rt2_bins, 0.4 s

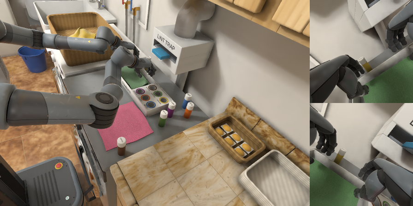R 710 49 78, 27 9 -96, 96 1 27, 35, tips 17 21 123, 26 72 124, 6 72 125, -15 73 121. L 710 200 77, 27 -8 -96, -96 -1 -27, 35, tips 17 -21 123, 26 -72 125, 6 -72 124, -15 -72 121. Base. Camera 254 -660 668, 45 57 -69, 85 -52 13

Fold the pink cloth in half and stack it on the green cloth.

0 87 77 138 126 127 128 163 128 128 128 128 128 128 128 128 128 128 128 128 86 79 139 131 127 130 164 128 128 128 128 128 128 128 128 128 128 128 128 128 128 128
